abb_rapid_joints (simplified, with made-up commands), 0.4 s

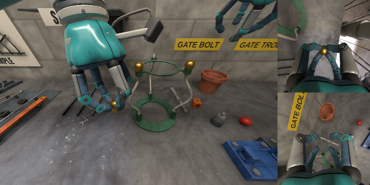R joints 87 61 -75 124 62 -96 -75, 477 -241 317, 55 -26 -79, -73 32 -61, 43, tips 0 -28 123, 28 0 123, 0 28 123, -28 0 123. L joints 65 35 -61 122 -94 91 -35, 292 58 204, -17 -18 -97, -63 -74 25, 16, tips 0 16 120, 16 0 120, 0 -14 119, -14 0 119. Torso joints 582. Base. Head 3 37. Camera 163 4 330, 80 4 -60, 5 -100 0
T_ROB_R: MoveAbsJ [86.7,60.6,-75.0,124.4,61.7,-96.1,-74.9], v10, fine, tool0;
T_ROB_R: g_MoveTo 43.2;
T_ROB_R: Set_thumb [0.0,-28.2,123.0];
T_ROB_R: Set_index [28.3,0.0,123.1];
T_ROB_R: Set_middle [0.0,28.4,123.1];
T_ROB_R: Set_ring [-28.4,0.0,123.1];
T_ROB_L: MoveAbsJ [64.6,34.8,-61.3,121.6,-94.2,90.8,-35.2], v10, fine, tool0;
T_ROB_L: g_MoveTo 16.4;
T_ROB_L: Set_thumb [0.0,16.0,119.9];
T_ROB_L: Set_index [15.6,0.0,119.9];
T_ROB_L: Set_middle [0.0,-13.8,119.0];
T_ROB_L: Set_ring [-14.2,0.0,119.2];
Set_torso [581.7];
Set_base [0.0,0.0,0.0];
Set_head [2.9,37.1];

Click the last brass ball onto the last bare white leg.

T_ROB_R: Set_thumb [0.0,-27.9,123.2];
T_ROB_R: Set_index [28.0,0.0,123.1];
T_ROB_R: Set_middle [0.0,28.1,123.4];
T_ROB_R: Set_ring [-28.1,0.0,123.3];
T_ROB_L: MoveAbsJ [74.8,28.7,-57.1,108.2,-88.4,94.2,-35.0], v300, fine, tool0;
T_ROB_L: g_MoveTo 1.7;
T_ROB_L: Set_thumb [0.0,-15.3,91.7];
T_ROB_L: Set_index [-26.2,0.0,75.0];
T_ROB_L: Set_middle [0.0,25.3,76.9];
T_ROB_L: Set_ring [25.7,0.0,76.3];
